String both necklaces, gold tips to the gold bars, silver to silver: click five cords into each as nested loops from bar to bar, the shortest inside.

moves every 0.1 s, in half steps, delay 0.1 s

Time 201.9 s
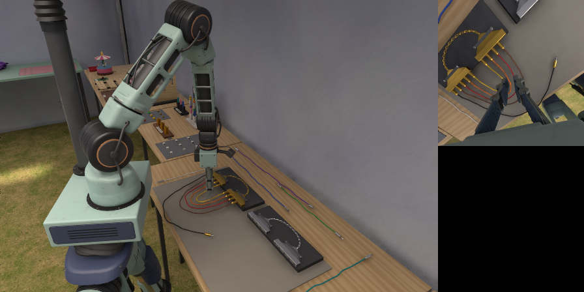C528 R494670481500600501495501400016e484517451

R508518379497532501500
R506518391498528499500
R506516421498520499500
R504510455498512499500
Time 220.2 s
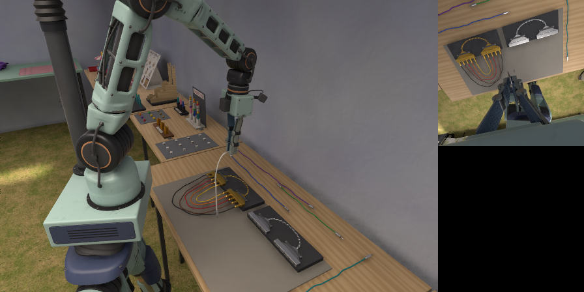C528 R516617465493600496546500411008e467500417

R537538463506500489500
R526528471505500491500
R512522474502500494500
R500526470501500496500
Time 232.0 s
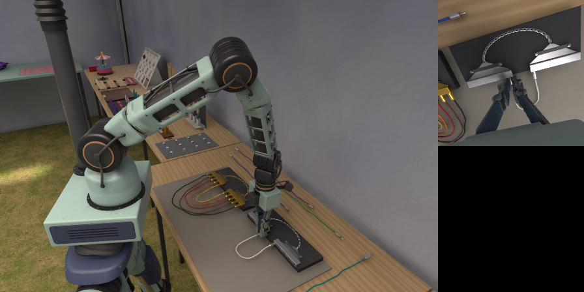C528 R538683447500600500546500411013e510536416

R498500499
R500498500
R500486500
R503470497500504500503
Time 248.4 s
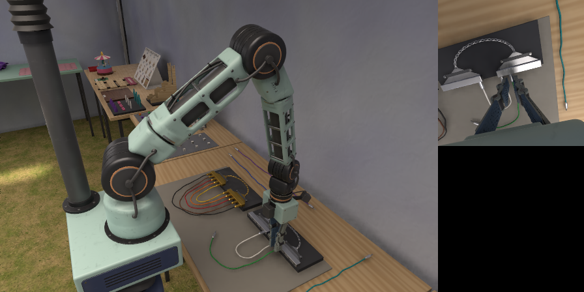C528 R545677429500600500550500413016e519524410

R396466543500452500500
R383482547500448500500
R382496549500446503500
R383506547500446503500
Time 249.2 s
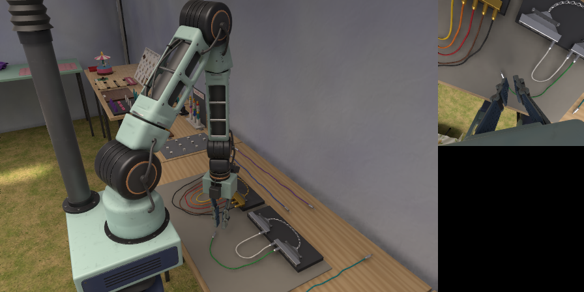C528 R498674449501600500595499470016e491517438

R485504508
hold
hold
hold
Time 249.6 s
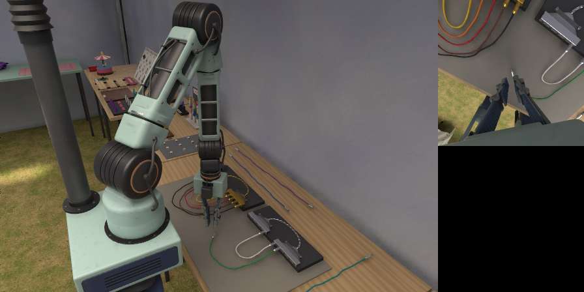C528 R496674450500600500596500473016e491518438

R501510499
R503522497
R505534494
R507544493
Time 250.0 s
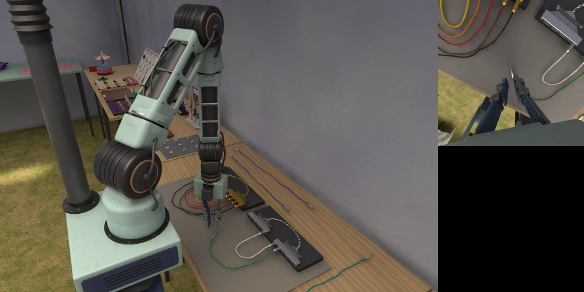C528 R496678449499600500596500473016e492521443

R504540493
R503530497
R501524499
R500520500
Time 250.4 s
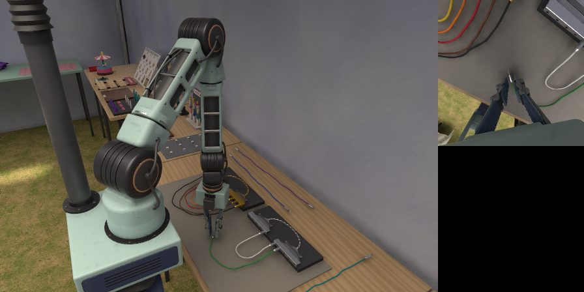C528 R497686448499600500596501473016e493529450

R500510500
hold
hold
hold
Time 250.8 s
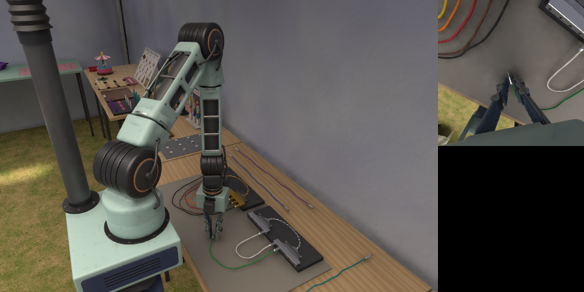C528 R497687448500600500596500473016e492530451

R500504500500500500492
R500504500499500499492
R500504500499500499492
R500502500500500500489
hold
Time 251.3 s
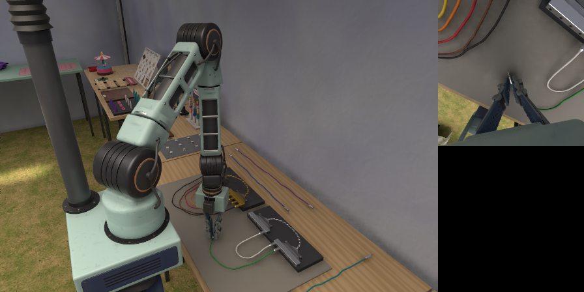C528 R497687448500600500596500473008e491530452

hold
hold
hold
R503484500500504500500
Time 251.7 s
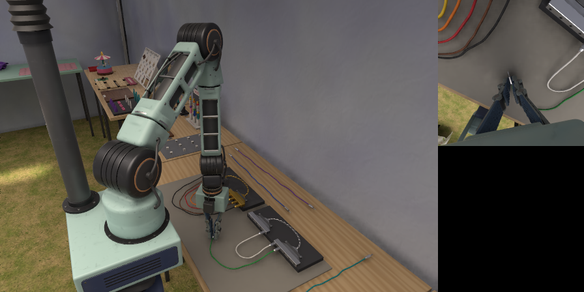C528 R497687448500600500596500473008e491530451

R513468501500512500500
R543468504500538500500
R577476508500566500500
R595486509499582501500
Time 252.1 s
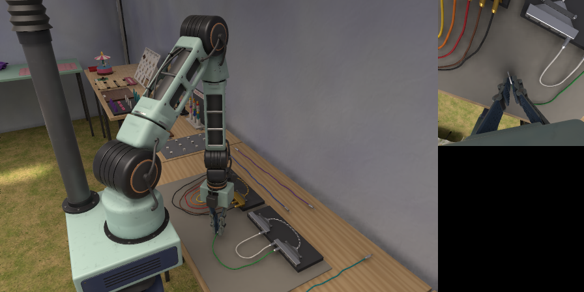C528 R506681449501600500585499447008e499524440

R594492507501582501500
R572496507501566499500
R550498505501544499500e525506479
R524500503501522499500
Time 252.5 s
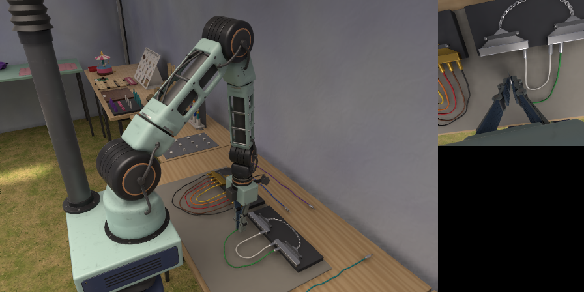C528 R523680451500600500549500413008e509526431

R507500501
hold
R500498500499500499500
hold
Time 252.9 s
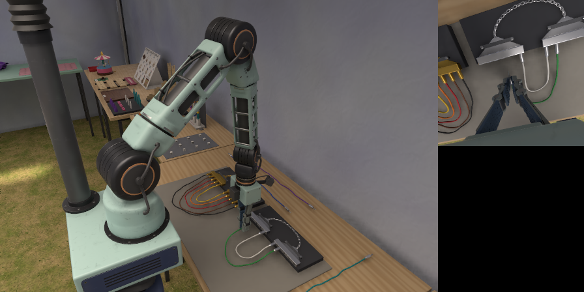C528 R524680451500600500547500411008e509526431

R500500500
R501502501
R510506498
R520510496
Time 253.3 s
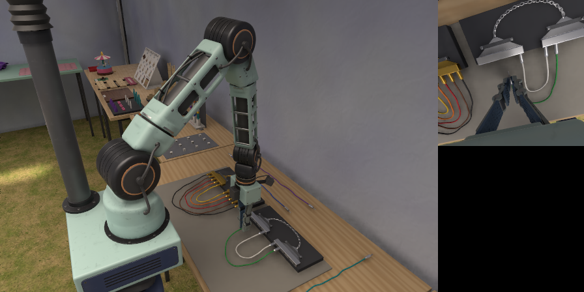C528 R524680451501600500547500411008e510526431

R528512496
R532514497
R530510503
R521502506
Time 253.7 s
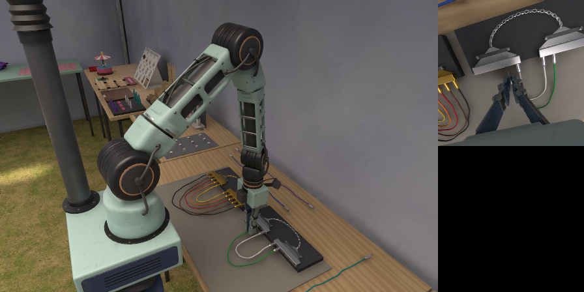C528 R531683450500600500547500412008e514529429

R517500508500500500500
R519500509
R520500510501500499500
R523498513504500496500
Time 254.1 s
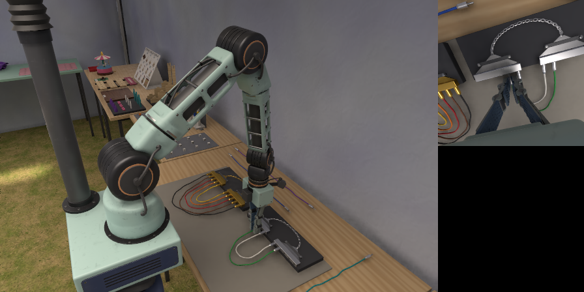C528 R534683452500600500547500412008e516531428

R525498515504500493500
R529498516
R523496513
R522498512
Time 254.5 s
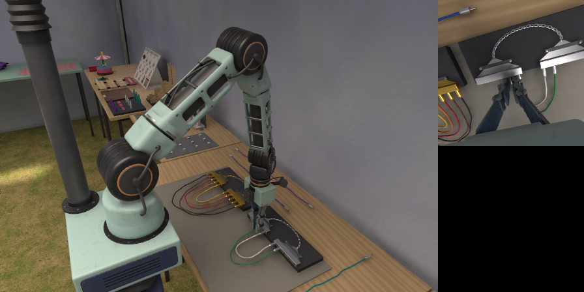C528 R536683452500600499547499412008e516531429

R509498505503502497500
R497498500501502499500
R496498499500500500500
hold
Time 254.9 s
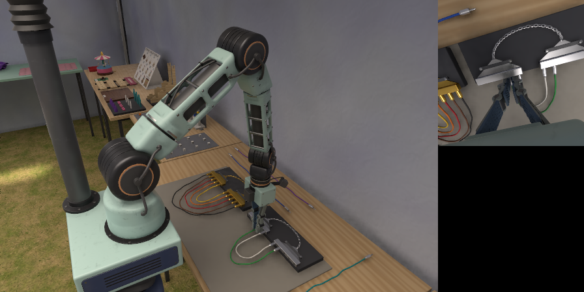C528 R536683452500600500546500411008e516531429

hold
R496498499500500500510
R496498499500500500505
hold
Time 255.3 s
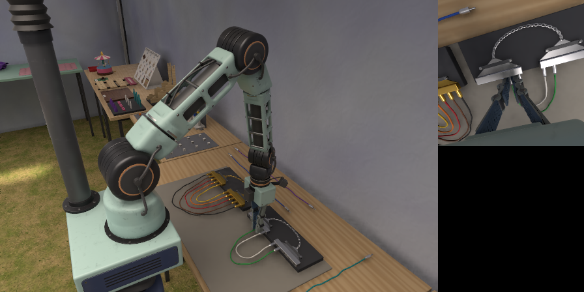C528 R535683452500600500547500411015e516531429

hold
R500498500
R500484500
R507470498501500501503
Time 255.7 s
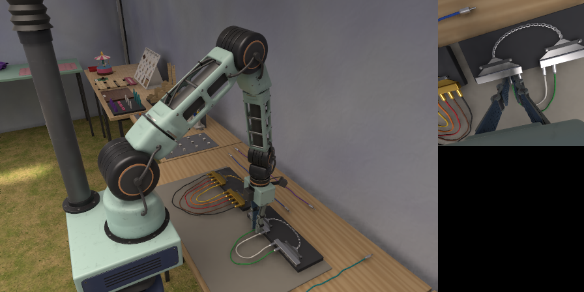C528 R535681452500600500547500412013e515530428

R535458489
R568454479
R595462473
R612476470
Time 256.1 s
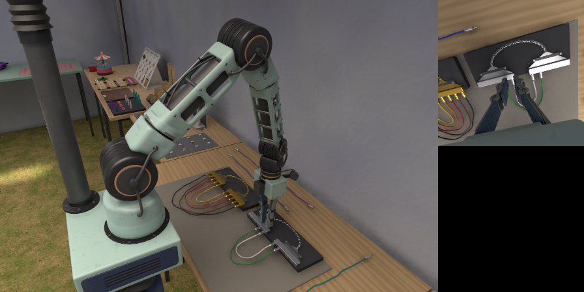C528 R551672447500600500547500411016e518526417

R619484468
R619486465
R617490467
R617496467e544552461
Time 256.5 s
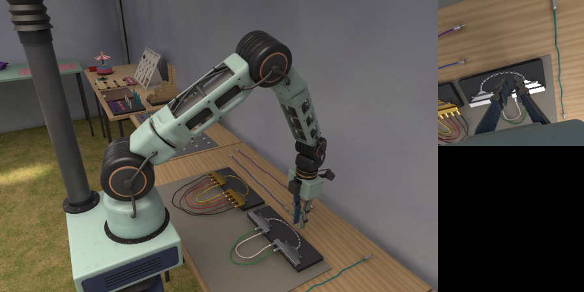C528 R574669441499600500547500412016e528534407

R620504467
R619510465
R616516468
R616522468
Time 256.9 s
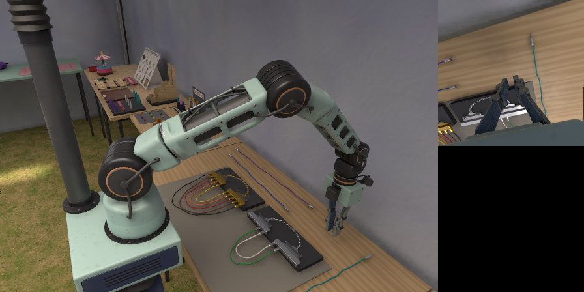C528 R603672432499600500547501412016e537550401

R611522471
R597520475
R573514483
R549510488
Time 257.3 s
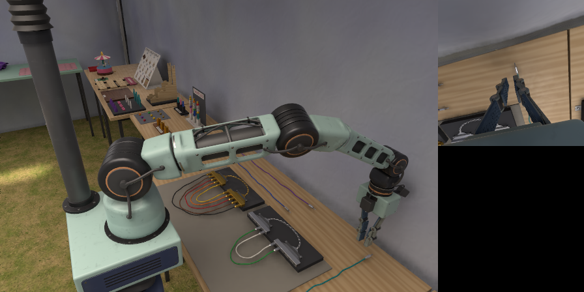C528 R620675427499600500547501412016e543574402

R527504495
hold
hold
hold
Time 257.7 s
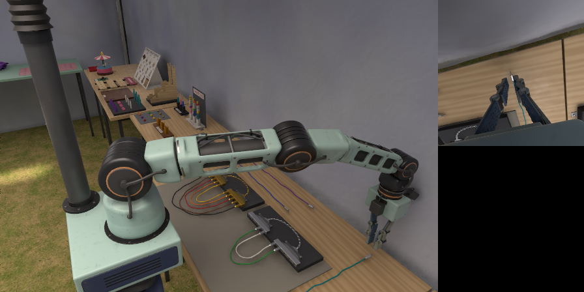C528 R623676426500600500547500412016e543579403

hold
hold
R499510499500498500500
R493520496
R488534492
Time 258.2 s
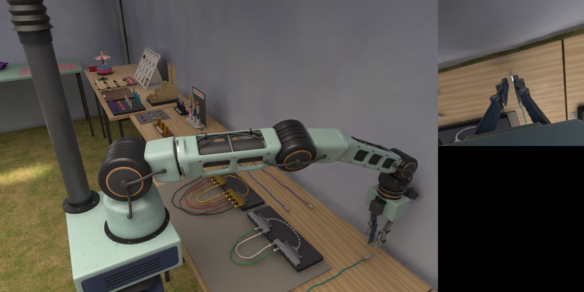C528 R623677426500600500548500412016e543579403

R487542491
R488540492500498500500
R494534495
R499524499
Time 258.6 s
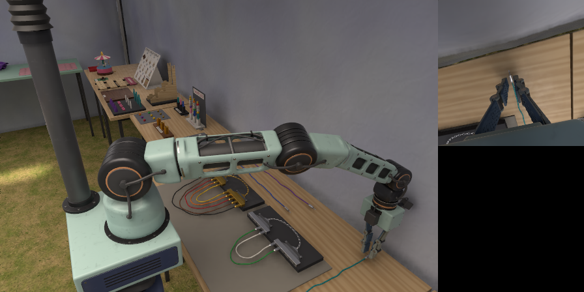C528 R621685424500600500548500412016e544581402

R500518500
R500510500
hold
hold
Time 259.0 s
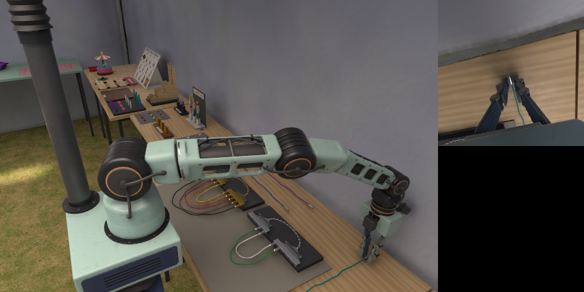C528 R621688424500600500548500412016e544583402

R500504500500500500492
R500504500500500500492
R500504500500500500492
R500502500500500500490
hold
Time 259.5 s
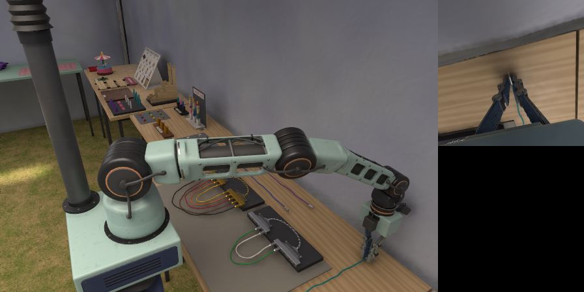C528 R621688424500600500548500412009e544582402

hold
hold
hold
R497484500
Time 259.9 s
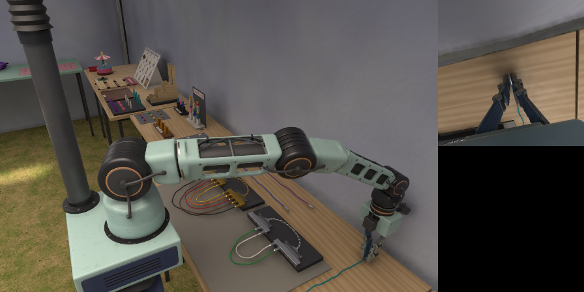C528 R621689424500600500548500412008e544582402

R494462497
R478430488
R455410475
R432400462
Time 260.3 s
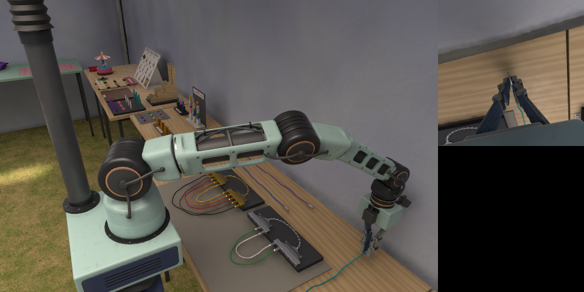C528 R616675422501600500548499412008e542563397

R416404455e455362448
R412404454
R412404454
R412404454
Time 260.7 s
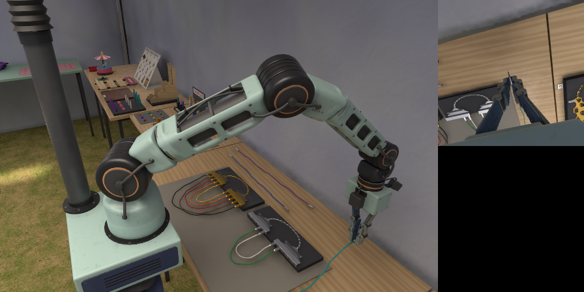C528 R595652410502600500548499412008e529533387

R412404454499502504500
R413404453
R413404453
R415406454500500508500
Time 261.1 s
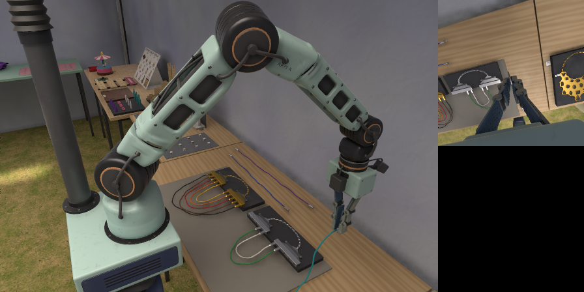C528 R577633401502600500547499412008e509512381

R416406455499500513500
R417408457501500520500
R417410457500500527500
R419410455500500533500
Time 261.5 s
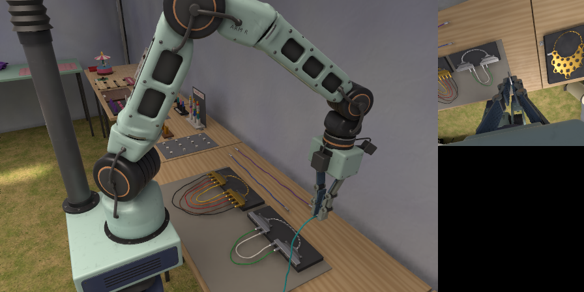C528 R559613392490599500547505412008e490501380

R422410458503500535500
R425414458504500531500
R432422462505502527500
R448442474505502521500
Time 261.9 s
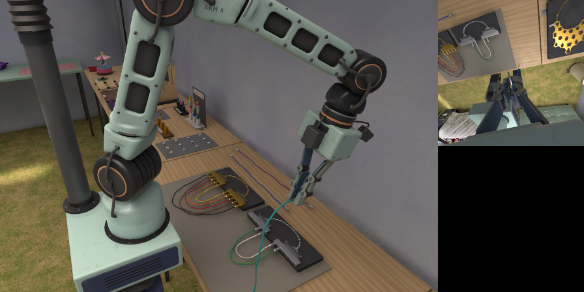C528 R542595383469595503544517412008e482498380

R470462483504500517500
R488482492
R497496497
hold
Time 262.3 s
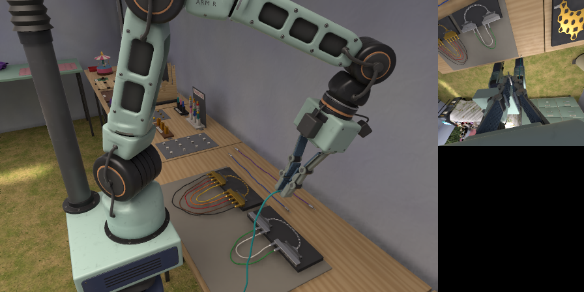C528 R538590380462593504542521412008e481498380

hold
hold
R501490501500500503500
R502478504500500506500
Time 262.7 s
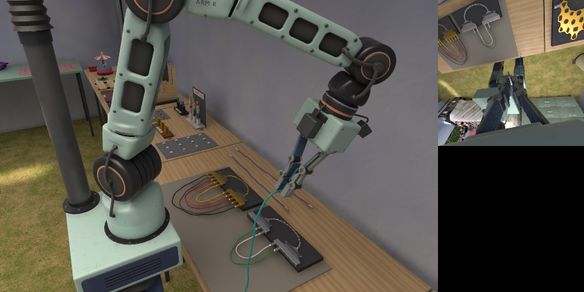C528 R538590381462592504542522412008e481498380

R499464513499500507500
R495454520499500507500
R493452531496498507500
R492460541495498509500
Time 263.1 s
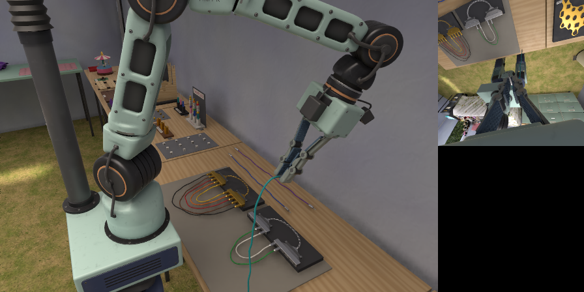C528 R537579386457590502542522412008e482498381

R490478553491498510500e512502505
R486492563489498509500
R482500573488498508500
R479502582486496503500
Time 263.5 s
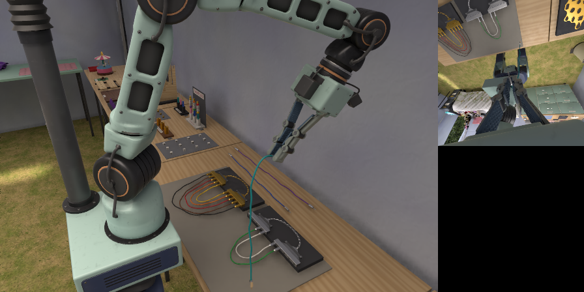C528 R534578398452587495542518411008e484498384

R477502593483496498500
R475500602483496495500
R471498612483494489500
R470498616485494484500
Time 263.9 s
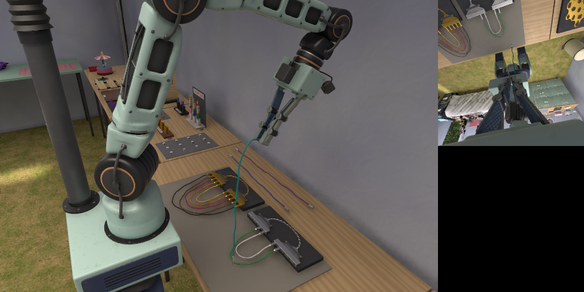C528 R529578420455587480546503411008e486499391

R467498616491496481500
R469496610496498478500
R473498597502498477500
R473502589505498480500
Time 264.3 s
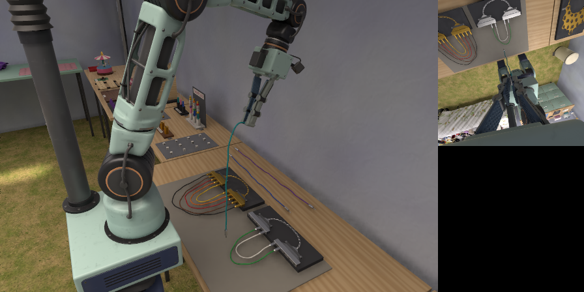C528 R521577447472593475548491413008e484499399

R475516578508500483500
R477532569509500484500e495500509
R483544557511500485500
R486546547512500487500
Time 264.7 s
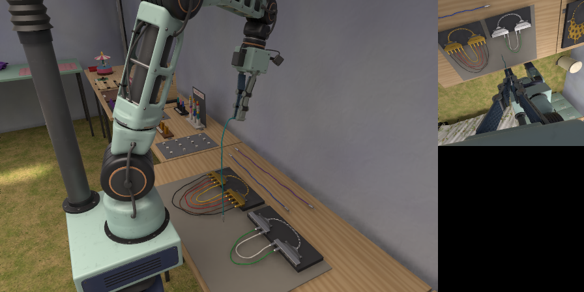C528 R517583460483596479547490412008e483499402

R487538537511498491500
R490528526505500494500
R492524503500500500500
R489530479496500504500
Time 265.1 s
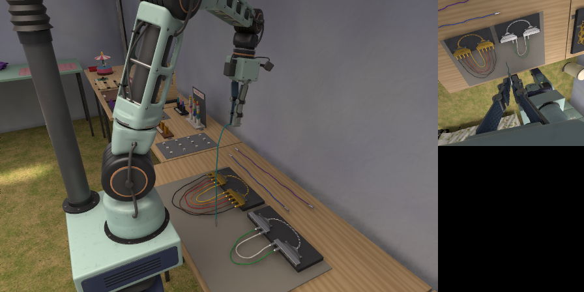C528 R515590466487598483547491412008e483499404

R478550453492500509500
R470570432491500510500
R472584415493500510500
R482588407496502510500
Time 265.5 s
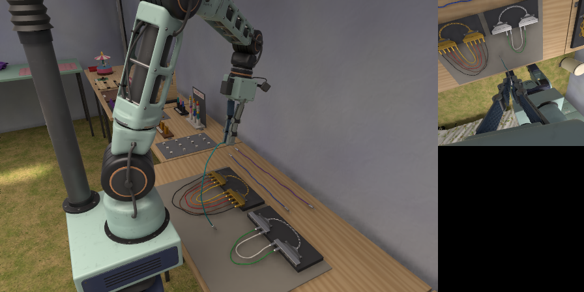C528 R509608449479595477548490413008e482498401

R500592402500502508500
R519588406507500504500
R537588406514500499500
R550584413518502495500e531508463
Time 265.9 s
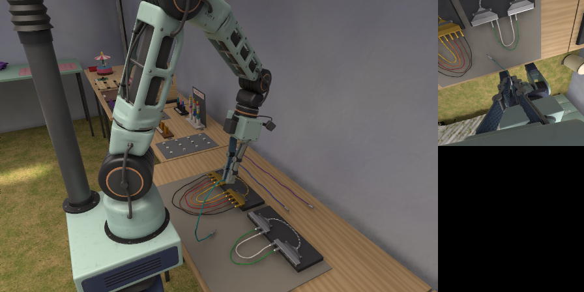C528 R512625431476596483547496412008e485499396

R561582425518502487500e537512463
R572584436516500479500
R579586453515500475500
R578588471512500473500
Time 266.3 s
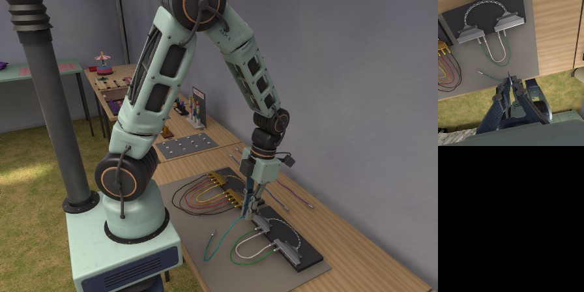C528 R527644416487599496546502411008e496503389

R565602494508500477500
R547616516505500483500
R530616530
R517604535500500494500
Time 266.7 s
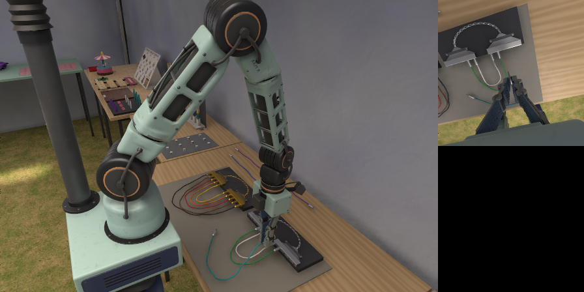C528 R537668417498600500546501411008e514516396

R511578529
R506550520
R505520510
R502504504
